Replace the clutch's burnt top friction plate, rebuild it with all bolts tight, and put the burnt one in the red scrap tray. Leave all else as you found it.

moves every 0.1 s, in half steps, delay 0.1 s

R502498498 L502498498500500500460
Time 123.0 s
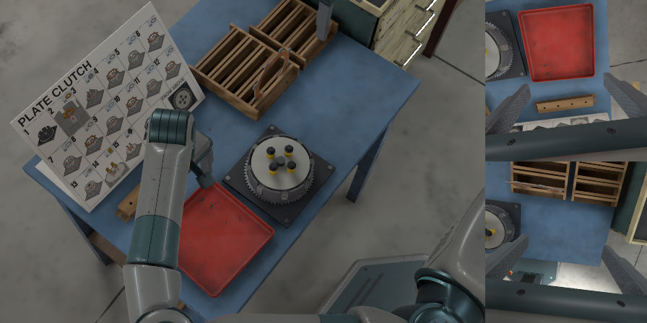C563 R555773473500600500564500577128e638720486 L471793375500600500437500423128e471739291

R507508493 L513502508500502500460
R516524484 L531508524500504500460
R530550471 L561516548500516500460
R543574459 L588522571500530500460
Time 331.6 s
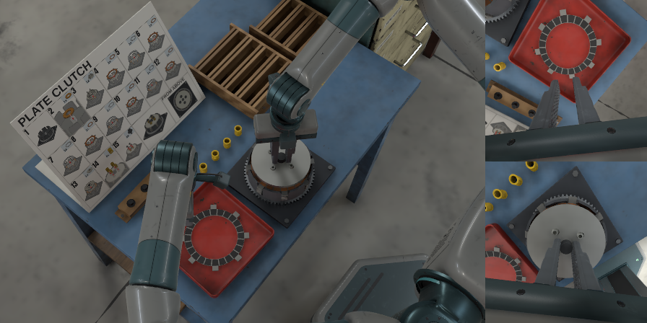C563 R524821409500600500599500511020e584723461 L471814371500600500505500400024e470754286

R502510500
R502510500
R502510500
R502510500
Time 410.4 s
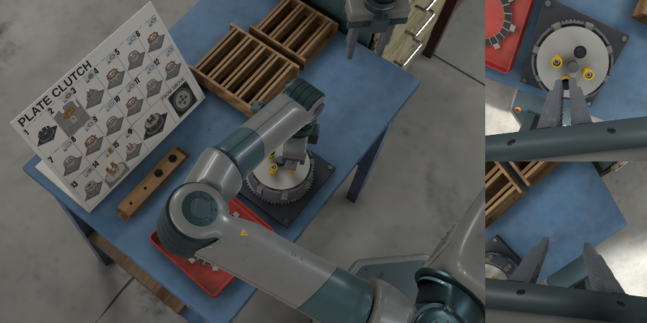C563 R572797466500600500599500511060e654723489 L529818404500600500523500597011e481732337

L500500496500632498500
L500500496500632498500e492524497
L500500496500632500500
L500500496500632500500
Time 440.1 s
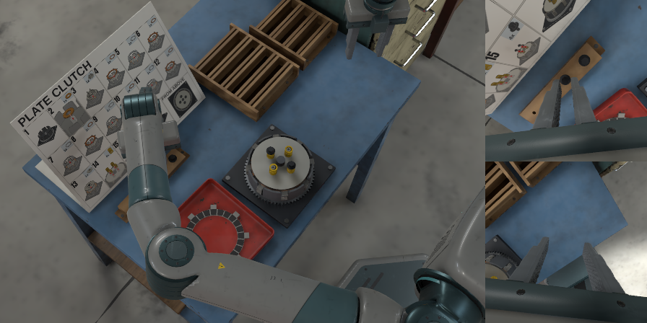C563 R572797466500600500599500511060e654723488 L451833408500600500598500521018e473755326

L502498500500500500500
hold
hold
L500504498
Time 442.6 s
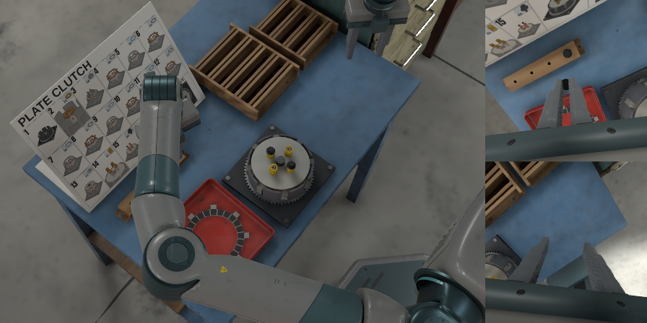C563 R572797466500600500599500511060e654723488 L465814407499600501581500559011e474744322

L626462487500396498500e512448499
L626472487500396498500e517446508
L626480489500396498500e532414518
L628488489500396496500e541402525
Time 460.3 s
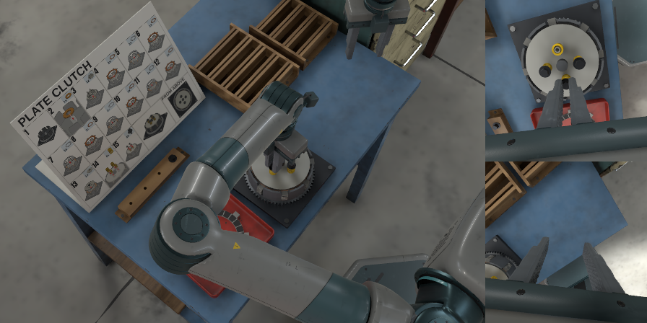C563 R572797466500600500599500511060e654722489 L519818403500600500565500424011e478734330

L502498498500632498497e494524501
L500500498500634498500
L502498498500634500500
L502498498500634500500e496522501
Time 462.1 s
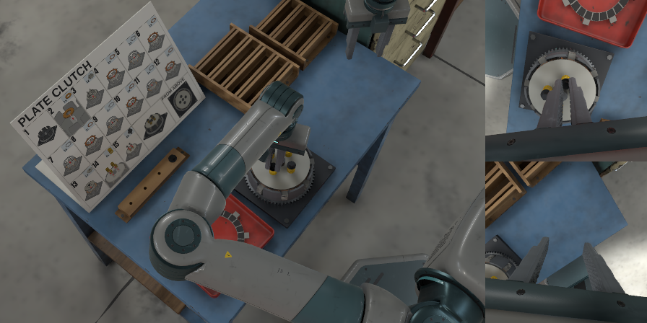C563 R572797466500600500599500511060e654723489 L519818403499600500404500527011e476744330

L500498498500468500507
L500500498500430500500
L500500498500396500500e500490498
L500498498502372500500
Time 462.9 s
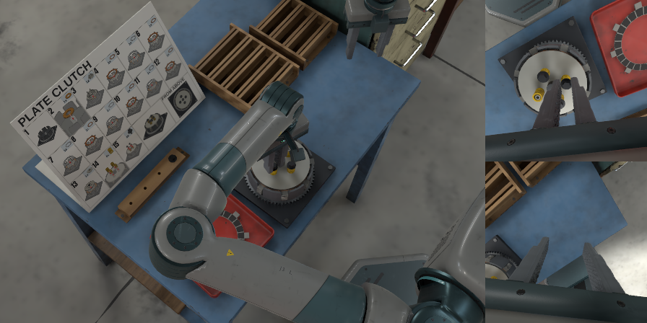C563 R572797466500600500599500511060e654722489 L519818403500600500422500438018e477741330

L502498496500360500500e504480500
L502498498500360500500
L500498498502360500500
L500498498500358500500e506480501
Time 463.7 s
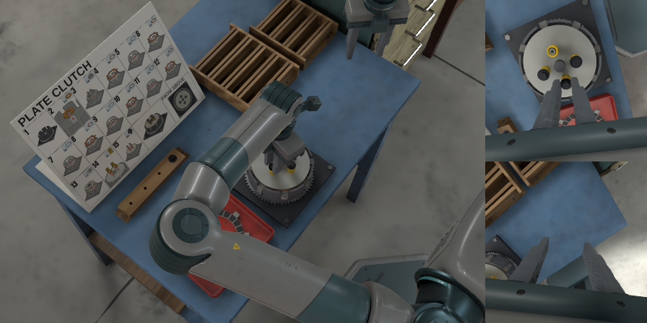C563 R572797466500600500599500511060e654723489 L519818403500600499569499428018e478734330

L500498496500358500500
L502498496500358500500e509476505
L500498498500358500500
L500498498500360500500
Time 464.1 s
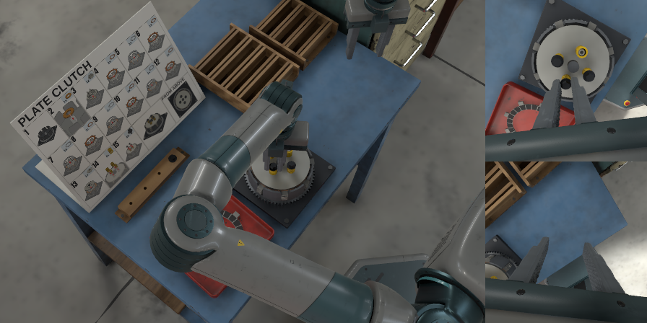C563 R572797466500600500599500511060e654723488 L519818403500600500600500503018e480730330

L500498498500360500500e511474505
L500498498500360500500
L500498498500360502500e517464508
L500498498500360502500
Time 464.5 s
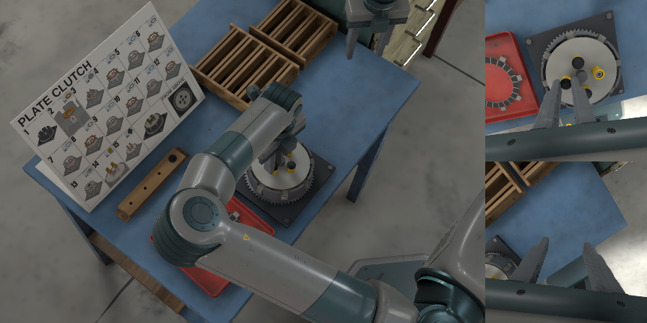C563 R572797466500600500599500511060e654722488 L519818403500600500565500576018e482724331

L500498498500364500500
L500498496500392500500
L500498496500426500500
L500498496500462500500
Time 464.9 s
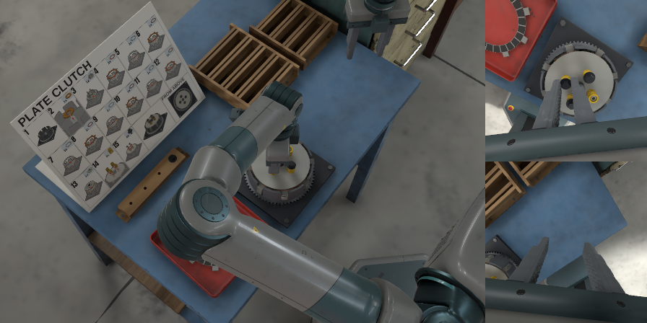C563 R572797466500600500599500511060e654722489 L519818403500600500493500600018e484719332

L500498498500486500491
L500500498500508500500
L500498498500530500500e498506502
L500498498502566500497
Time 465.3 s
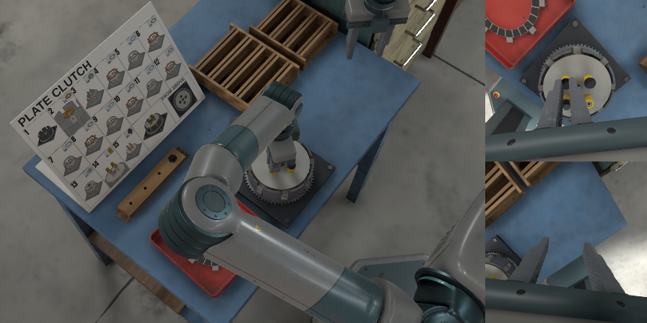C563 R572797466500600500599500511060e654722489 L519818403500600500478500597011e485718332

L500500498502600500497
L500500498500624500497
L500500498500632500497e484534498
L500500498500632500497
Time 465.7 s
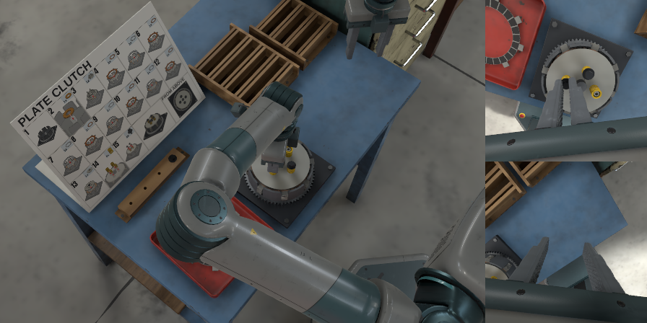C563 R572797466500600500599500511060e654723489 L519818403500600500527500596011e483721331

L500500498500632500497
L500500498500632500497
L500500498500634498497e488532499
L502500498500634498497
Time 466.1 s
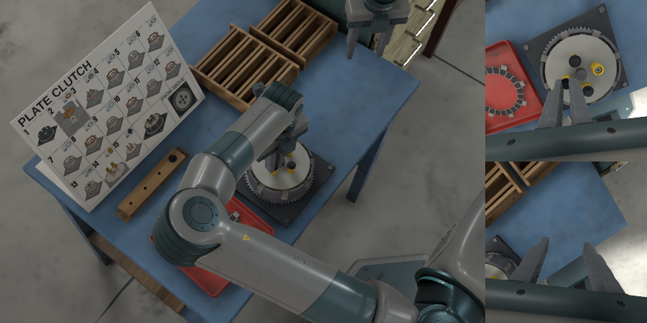C563 R572797466500600500599500511060e654722489 L519818403499600500587501549011e481727331

L502500498500634498500
L502500498502632498500
L502500498500632498497e490528497
L502500498500632498500
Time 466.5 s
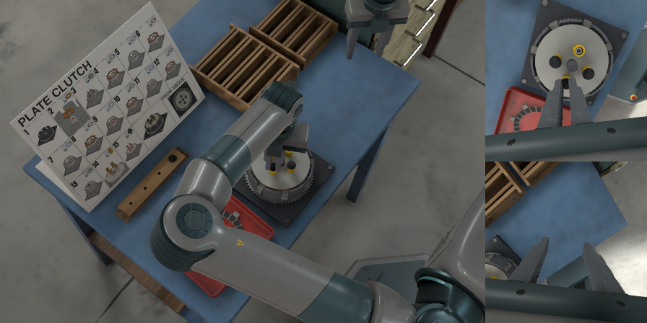C563 R572797466500600500599500511060e654722489 L519818403500600500596500473011e479731330

L502500498500634500500
L502500498500634500497e494524501
L502500498500634500497
L502500498500632498497
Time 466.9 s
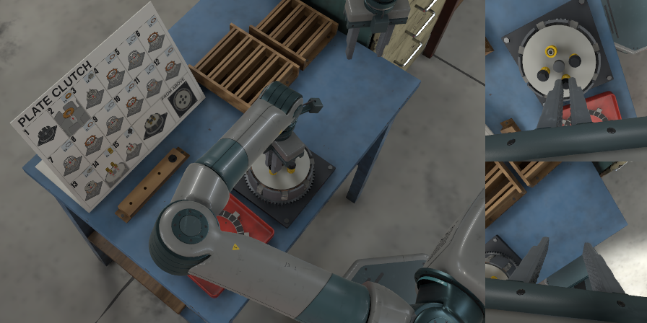C563 R572797466500600500599500511060e654723489 L519818403500600500549500413011e478735330

L502500498500632498497e494522499
L502500498500632498500
L502500498500634500500
L502500498500634500500
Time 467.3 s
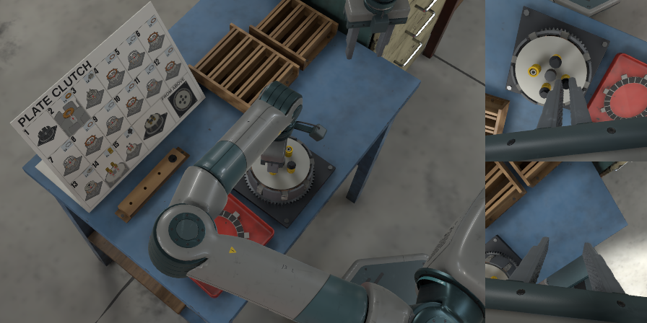C563 R572797466500600500599500511060e654722489 L519818403500600500483500401011e477738330

L502500498500634500497e496520501
L502500498500632500500
L502500498500632500500
L500500498500634500497
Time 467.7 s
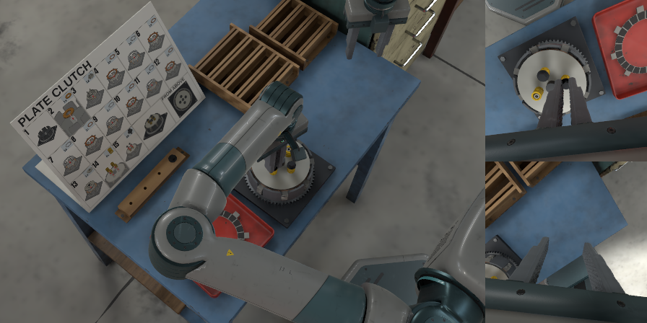C563 R572797466500600500599500511060e654722489 L519818403500600500413500451011e476742330

L500500496500626500500e498520502
L500498496500590500500
L500498498500546500497
hold
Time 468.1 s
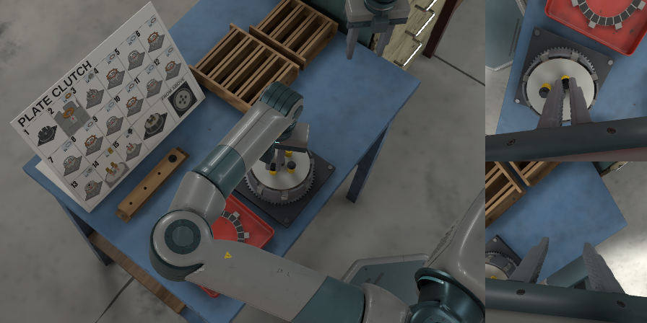C563 R572797466500600500599500511060e654722489 L519818403500600500402500521011e476745330

hold
hold
L500498498500488500510
L500498498500468500507
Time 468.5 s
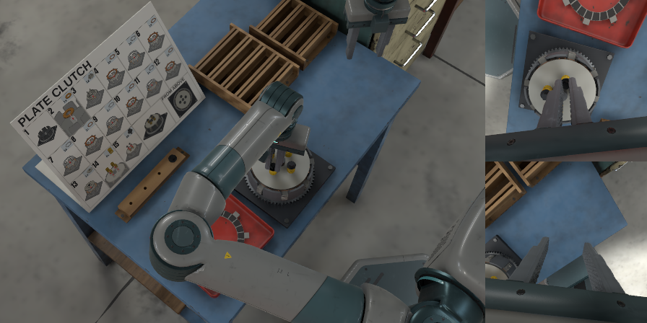C563 R572797466500600500599500511060e654722489 L519818403500600500404500527011e476745330

L502498496500430500500e502488500
L502500496500396500500
L500498496500372500500
L500498498500362500500
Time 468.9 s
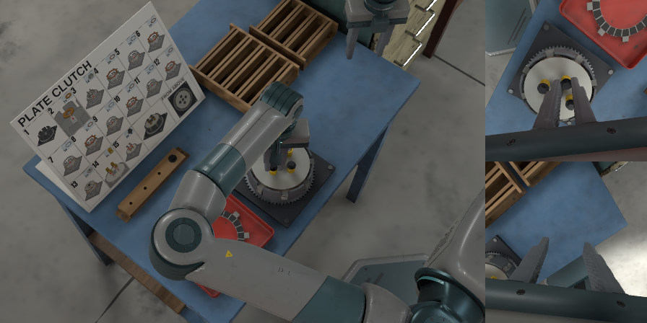C563 R572797466500600500599500511060e654722489 L519819403500600500401500485018e476743330

L500498498500358500500e504486502
L500500498500358500500
L500498498500360500500e506478503
L500498498500360500500
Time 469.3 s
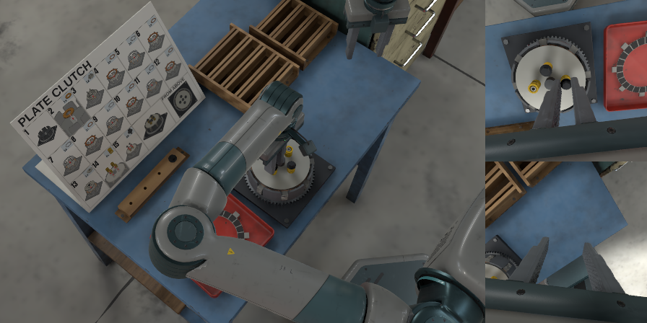C563 R572797466500600500599500511060e654722489 L519819403500600499445499417018e477741330

L500498498502360500500
L500498498502360500500e504482499
L500498496502360500500
L502498498500358500500
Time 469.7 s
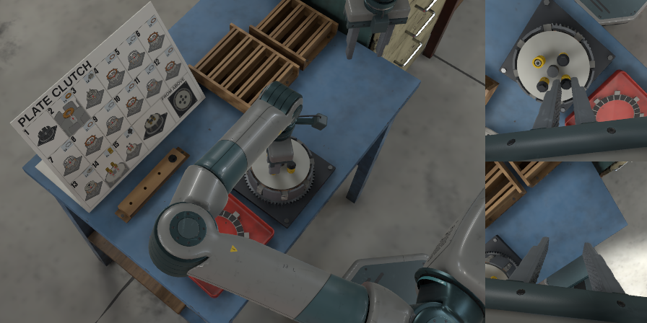C563 R572797466500600500599500511060e654722489 L519819403500600500514500401018e477737330

L502498496500358500500e507480505
L500498498500358500500
L500498498500360500500e508474501
L500498498500360500500
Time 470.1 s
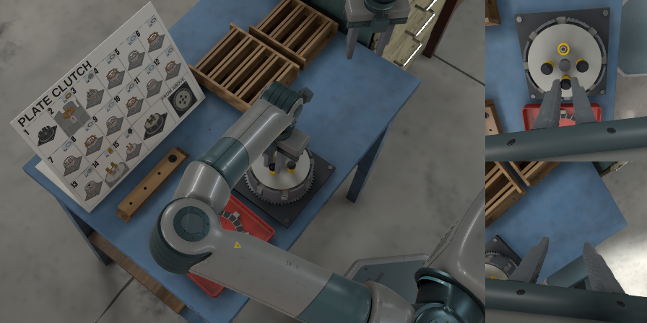C563 R572797466500600500599500511060e654722489 L519819403500600500588500453018e479733330

L500498498502360500500
L500498496500360500500e510474503
L500498498500360500500
L500498498500360500500
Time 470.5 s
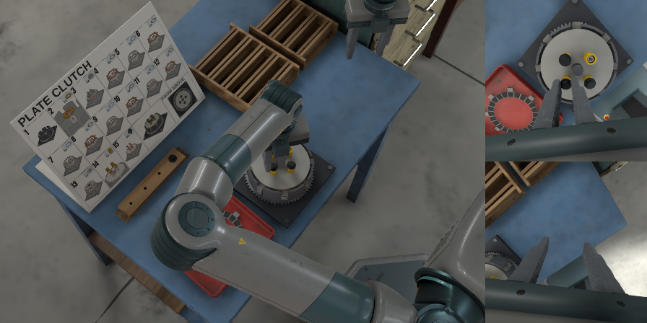C563 R572797466500600500599500511060e654723489 L519819403500600500594500533018e480729330

L500498498500358500500
L500498498500358502500e515468508
L500498498500360500500
L500498498500366502500
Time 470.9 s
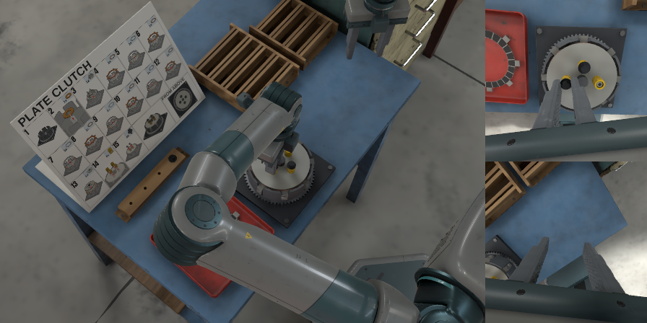C563 R572797466500600500599500511060e654722489 L519819403500600500539500592018e482724331

L500498496500392500500
L500498496500426500500
L500498496500460500500
L500498498500486500490
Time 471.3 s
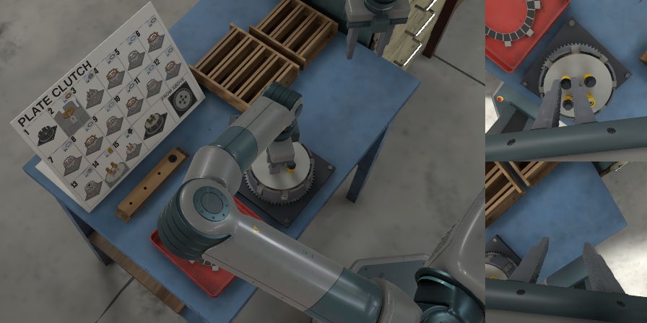C563 R572797466500600500599500511060e654722489 L519819403500600500480500598018e484719332

L500498498500508500500
L500498498500532500500e498506502
L500498498502566500500
L500498498500600500497
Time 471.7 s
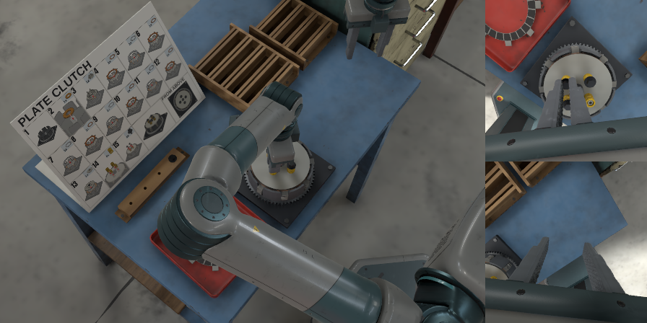C563 R572797466500600500599500511060e654722489 L519819403500600500486500599011e485719332

L500498498500622500497
L500498498500630500497e484534496
L500498498502630500500
L502498498502632500497
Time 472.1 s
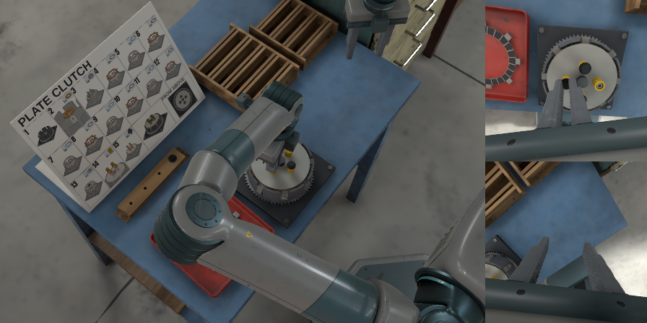C563 R572797466500600500599500511060e654722489 L519819403500600500553500585011e482723331

L502498498500632498500e486532496
L502498498500632498500
L502498498500632498500
L502498498500632500500e490528499
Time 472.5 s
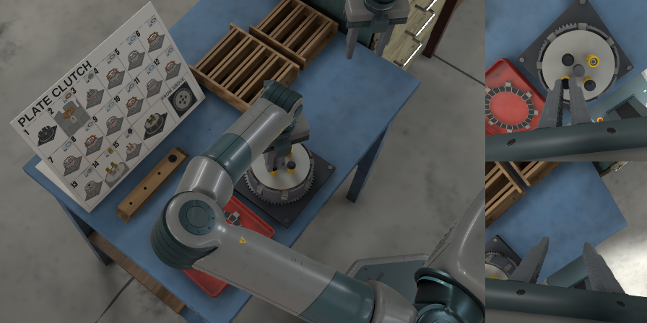C563 R572797466500600500599500511060e654722489 L519819403500600500597500523011e480728331

L502498498500632500497
L502498498500632498497
L500500498500632498497e492526499
L502500498500632498500
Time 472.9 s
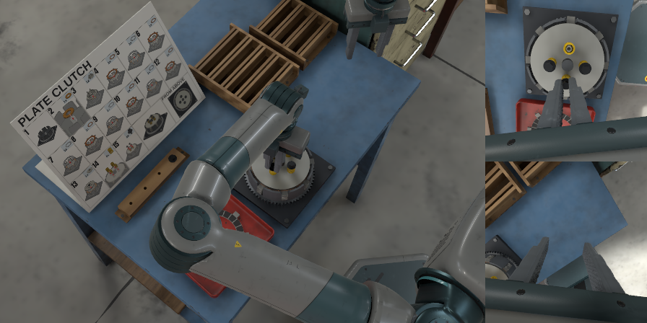C563 R572797466500600500599500511060e654722489 L519819403500600500585500448011e479733331

L502498498500632500500
L502498498500624500500
L502498498500588498500
L502498498500548498500
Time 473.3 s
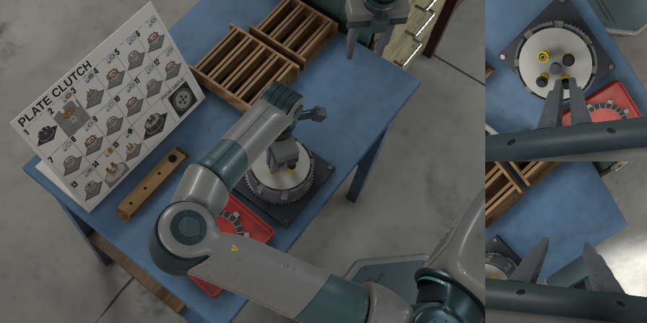C563 R572797466500600500599500511060e654722489 L519819403500600500527500404011e478736330

hold
hold
hold
L502498498500500500510
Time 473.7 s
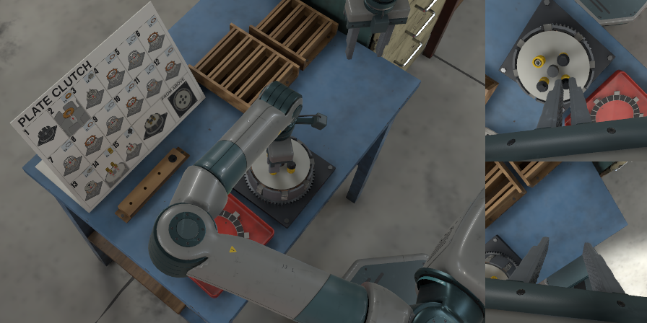C563 R572797466500600500599500511060e654722489 L519819403500600500514500401011e477738330

L502498498500500500506
hold
hold
hold
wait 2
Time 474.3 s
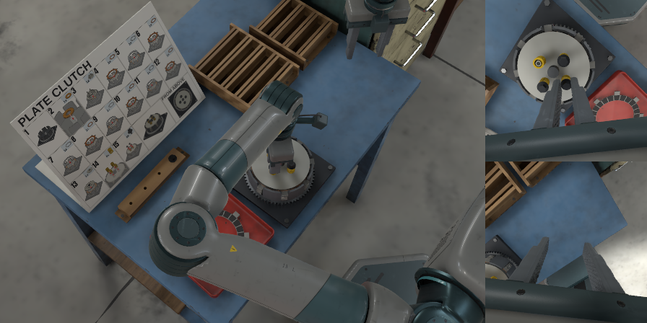C563 R572797466500600500599500511060e654722489 L519819403500600499514499401017e477738331

L500482496
L494466497502496500500e503478492
L471452505502476500500
L440454513500452500500
L399468522500420500500
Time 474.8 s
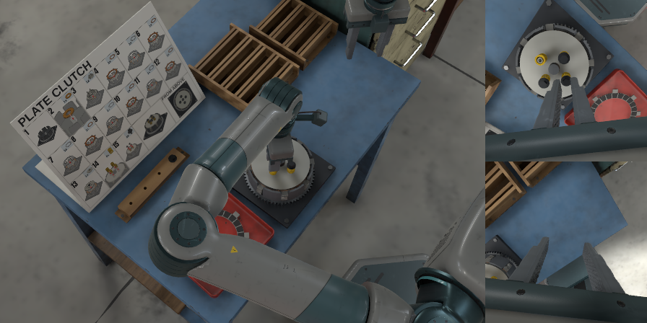C563 R572797466500600500599500511060e654722489 L518814403500600500517500402017e478735329

L369486530500398500503
L351506534500384500500e497508496
L349518536500382500500e499514508
L349532534500382502500
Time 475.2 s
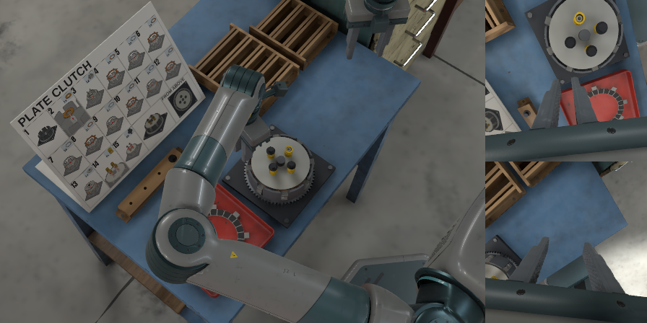C563 R572797466500600500599500511060e654722489 L498811408501600500565499424020e477734326

L353544534501384504500
L359562533501388504500
L371576531501398504500
L401584522502422502500
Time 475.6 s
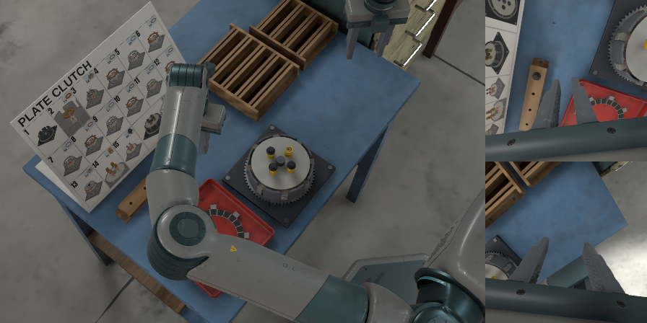C563 R572797466500600500599500511060e654722489 L473818414501600499599499483020e477739330

L436582514502450502500
L467560506502474502500
L488534503
L498512500
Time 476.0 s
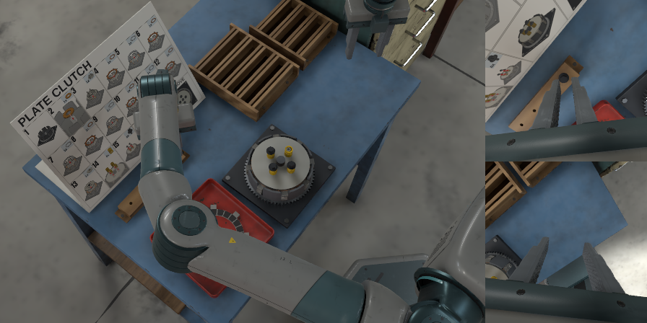C563 R572797466500600500599500511060e654722489 L459831417501600500598499520020e477748336

hold
L502500498
hold
hold
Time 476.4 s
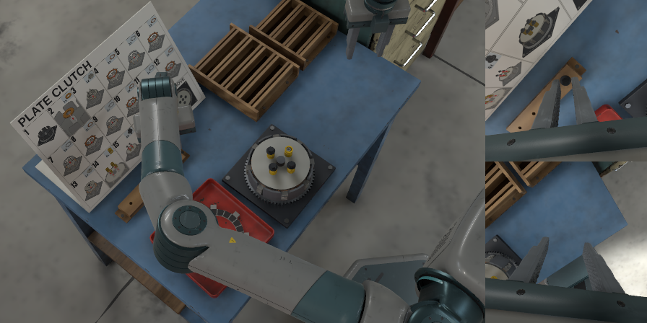C563 R572797466500600500599500511060e654722488 L459833418501600500598499521020e477749336

L500504498
L498510500
L498518500
L500522498
L502518498
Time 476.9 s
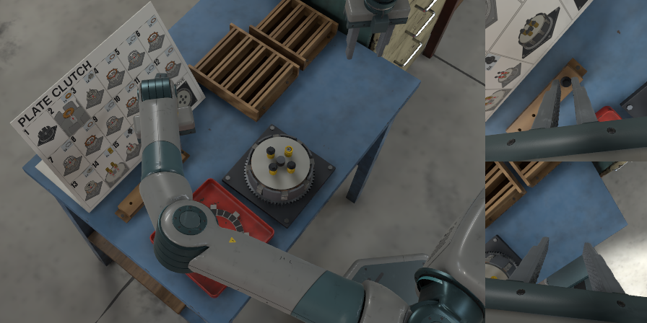C563 R572797466500600500599500511060e654722488 L458835418501600500598499521020e477750336

hold
hold
hold
L500498496500500502480
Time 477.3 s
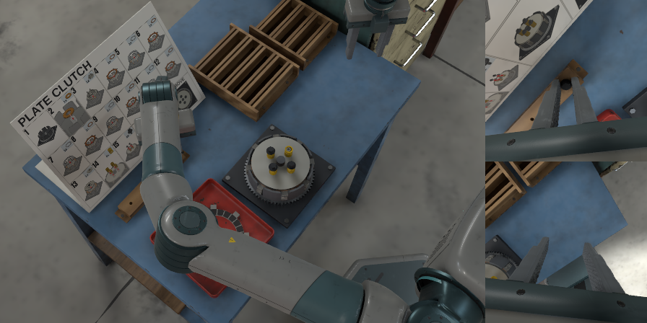C563 R572797466500600500599500511060e654722489 L458837418501600500598499521020e477752336

hold
hold
hold
L500494498
L500480498
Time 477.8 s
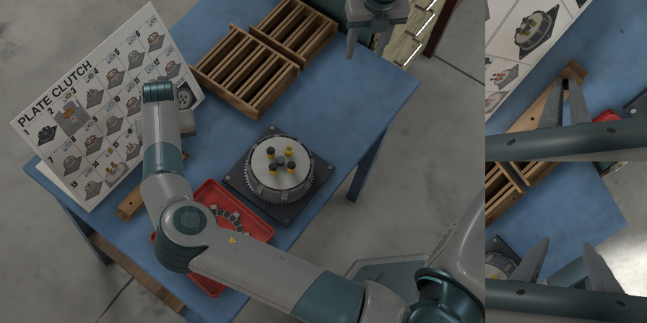C563 R572797466500600500599500511060e654722489 L458837418500600500598500521011e477751336

L502460498
L510434497500494500500e506460501
L523414497500482500500
L553398496500458500500
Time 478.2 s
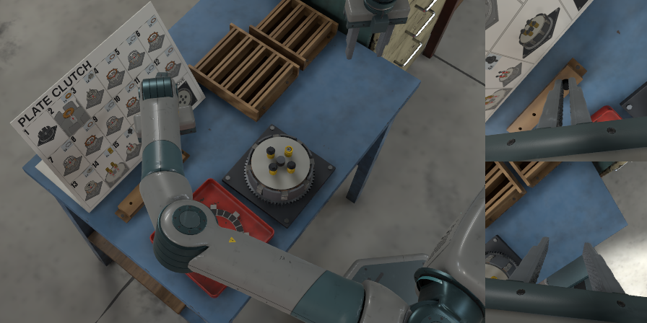C563 R572797466500600500599500511060e654722488 L459832418500600500598500522011e477748336

L585396494500434498500
L612408494500414498500e519412490
L622426491500402498500e525412497
L628446489498396498500
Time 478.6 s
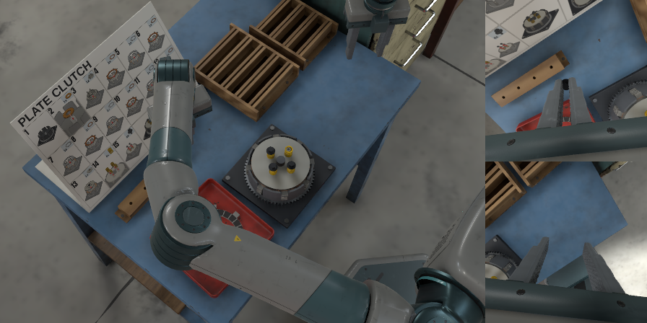C563 R572797466500600500599500511060e654722488 L470816418499600501585500552011e479735333

L630462490498396498500
L632472490498394498500
L634482492500394498500
L636490490500392498500
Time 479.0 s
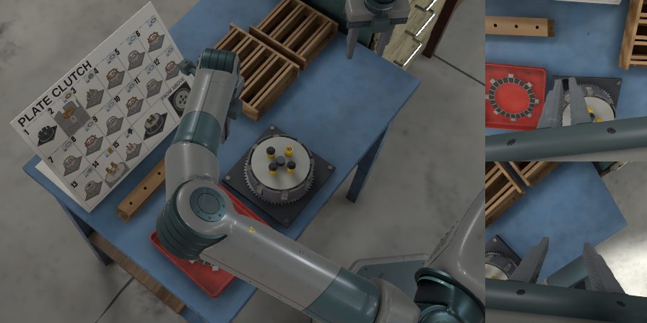C563 R572797466500600500599500511060e654722489 L492808416499600500540500592011e484721333

L636500490500392498500e552436539
L634508490500392498500e559438545
L618522490500404500500
L596538492498422500500
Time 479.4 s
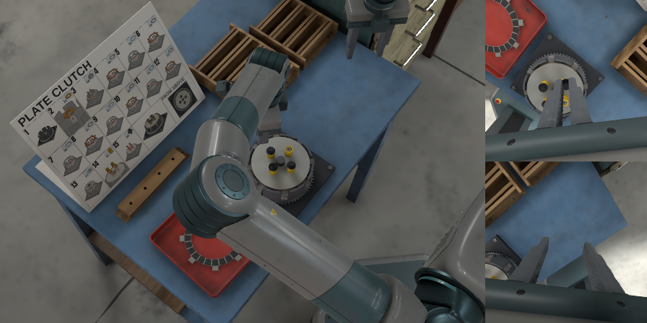C563 R572797466500600500599500511060e654722489 L515807416499600501478499597011e493709339

L561538493498448498500
L531528496500472498500
hold
hold
